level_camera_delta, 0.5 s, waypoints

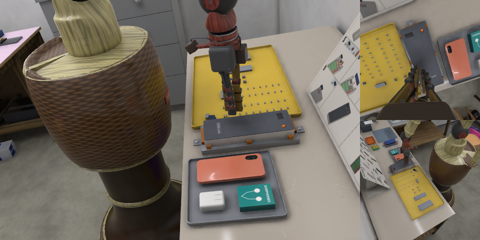R 44 468 677, 1 100 -1, -34 -1 -94, 6. Camera 1314, -11 58 81, 98 19 0

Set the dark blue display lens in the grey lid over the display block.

R447513560499608502519
